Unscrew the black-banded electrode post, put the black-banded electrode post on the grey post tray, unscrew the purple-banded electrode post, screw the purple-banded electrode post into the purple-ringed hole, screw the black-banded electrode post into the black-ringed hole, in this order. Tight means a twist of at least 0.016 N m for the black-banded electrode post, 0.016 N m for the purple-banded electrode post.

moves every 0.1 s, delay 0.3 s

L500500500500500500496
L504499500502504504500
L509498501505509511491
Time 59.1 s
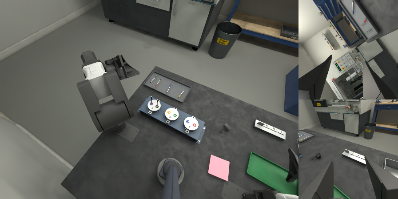C556 R637628284495528596599491508075 L483628372578526558442564550075

L516497501510516519500
L522496499513522525492
L525496495516527527500
L526496491517530528493
L524496487518531527500
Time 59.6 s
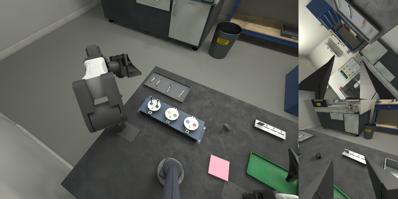C556 R637628284495528596599491508075 L489626372581536547441545567055

L523496484519532526492
L520496480519533524500
L517497478519534523492
L514497477519535522500
L511497476519535521500
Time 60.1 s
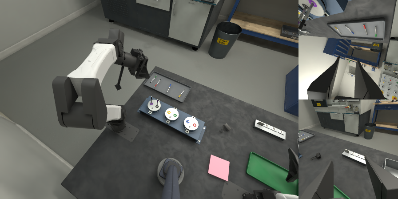C556 R637628284495528596599491508075 L500624366577560520474500597040

L508497475519536520500
L505497475518536519500
L502498475518537518500
L500498475518538517500
L497499476517538517500
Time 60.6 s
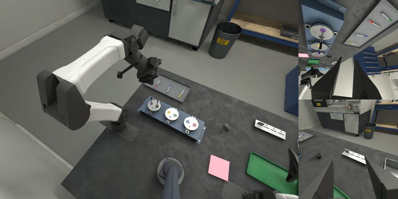C556 R637628284495528596599491508075 L506623355560580501536472589032

L495499478517538517500
L494499481516536515500
L493499483514534514500
L494500487511528511500
L495500491508520508500
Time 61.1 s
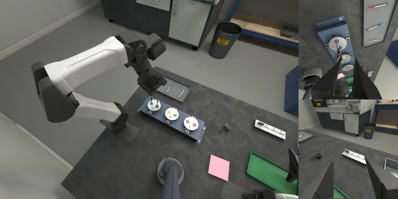C556 R637628284495528596599491508075 L505622344535594496586470542032

L496500494505512505500
L497501497503507503500
hold
hold
L499500500500500501494
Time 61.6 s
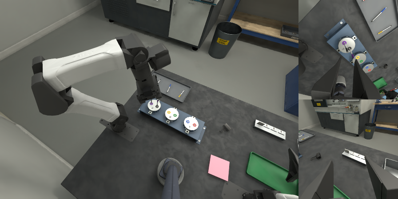C556 R637628284495528596599491508075 L503622339523597499597477510032

L499503501498500503500
L500506501495500505492
L502509501491501507500
L502511500488501508500
L502513499486502509500
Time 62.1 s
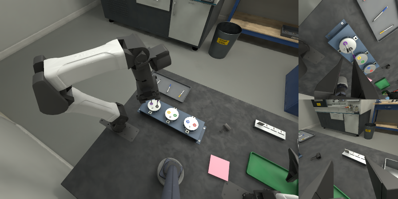C556 R637628284495528596599491508075 L503624340519598495598482510018

L502515499487502510500
L502517499491501507500
L501517500495500504497
L500515500498500502497
L501511500499501500497
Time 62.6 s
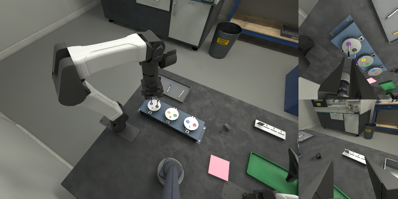C556 R637628284495528596599491508075 L504630340506597478599496510018

L501506500
hold
hold
hold
hold
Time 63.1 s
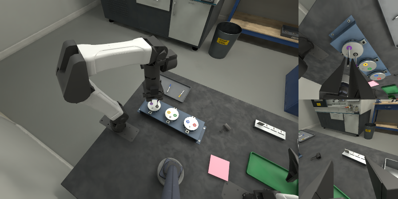C556 R637628284495528596599491508075 L504634340504597476599498510015

hold
L501500499500500500494
hold
L501500500500500499497
L501500500500500499497
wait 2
L501500500500487500497
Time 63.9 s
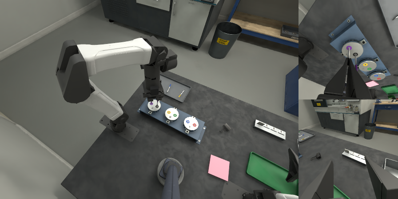C556 R637628284495528596599491508075 L504634340504597476599498510004

L502500499500465500500
L502500499500447500500
L502500500500438499504
L502500501499437498500
L502500501499437498500
L502500502500437498500
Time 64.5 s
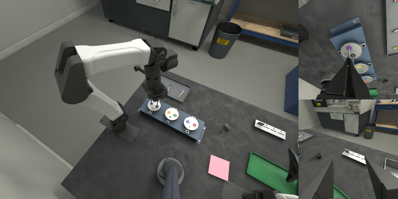C556 R637628284495528596599491508075 L505634340514597482584498555004

L502500502500436497500
L501500503501436497500
L501500503501436497500
L501500503501436498500
L500500503501437499500
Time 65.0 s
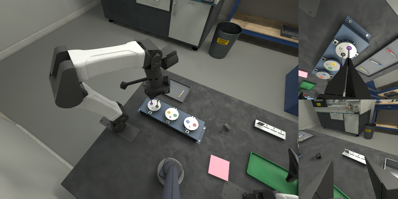C556 R637628284495528596599491508075 L504634341524597504494497600004

L499500503501437499500
L499500502502436499500
L499500502502436499500
L498500502502436500500
L498500501502437500500
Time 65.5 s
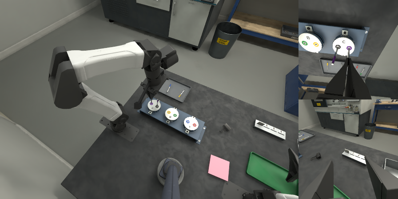C556 R637628284495528596599491508075 L503634341510597523411498546004

L498500500501437500500
L498500501501449500500
L498499501501472501500
hold
hold
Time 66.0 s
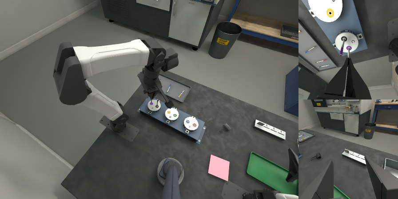C556 R637628284495528596599491508075 L503634340486597521416499446004

L499500502501499501510
hold
hold
hold
L499499501501503501500
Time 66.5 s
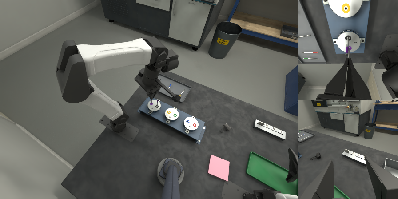C556 R637628284495528596599491508075 L503634340482597519425499434014

L499499502501523501500
L500500503501546501500
L501500503501560501500
L501500503501563501500
L502500502500564501500
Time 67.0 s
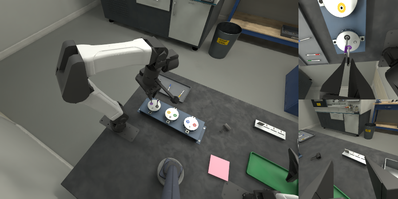C556 R637628284495528596599491508075 L503634340487596523410499457014

L503500501500564500500
L503500500500563500500
L503500500500562500500
L503500500499563501500
L503500499499563501500
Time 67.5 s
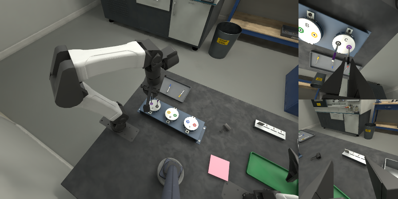C556 R637628284495528596599491508075 L504634341513596524417497556014

L503500499499564501500
L502500498500564501500
L501500498499564501500
L500500497499564501500
L500499496499563500500
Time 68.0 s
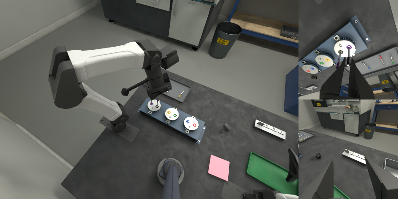C556 R637628284495528596599491508075 L505634341525597501506497600014

L499499496499564500500
L499500497499564501500
L499500498499561501496
L499500498499540501500
L499500499500518500497
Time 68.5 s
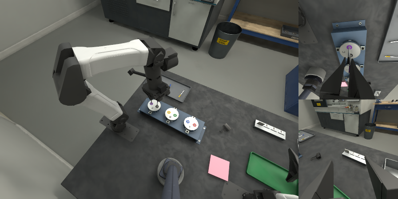C556 R637628284495528596599491508075 L505634340512597479590498544014

hold
L500500501500501500497
hold
L500500501501497500500
L501500501501477500504
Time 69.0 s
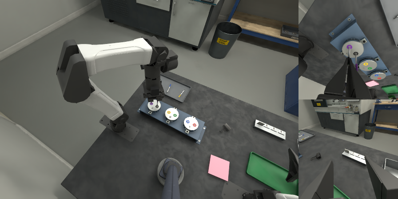C556 R637628284495528596599491508075 L504634339503597475599499510004

L502500502501454499500
L502500503501440499500
L501500504501436499500
L501500503501437499500
L500500503501438499500
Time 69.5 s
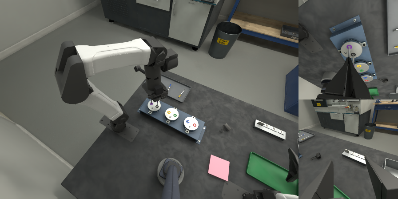C556 R637628284495528596599491508075 L505634340517597482577498564004

L500500503500437499500
L499500502500436499500
L499500501501436499500
L498500501501436499500
L497500501501436499500
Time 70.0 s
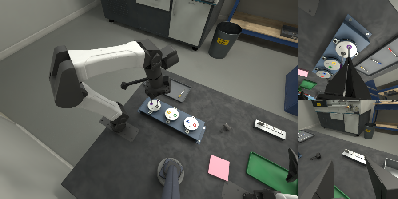C556 R637628284495528596599491508075 L505634341525597504495497600004

L497500501500437499500
L497500500500437499500
L496500500501437499500
L496500499501436499500
L496500499501436499500
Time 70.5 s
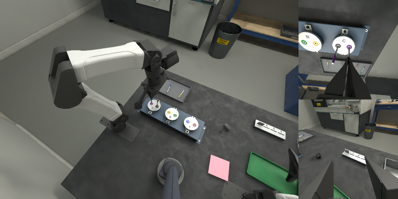C556 R637628284495528596599491508075 L504634341510596525411497546004

L496500498500436499500
L497500498500441500500
L498500498500460500500
L498500499
L498500500500495501500
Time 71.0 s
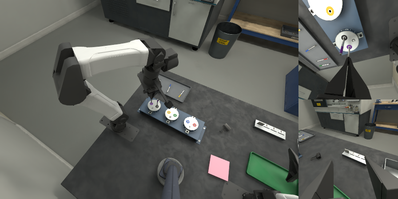C556 R637628284495528596599491508075 L503634340485596523415500447004

hold
L499500500500499501510
hold
hold
hold
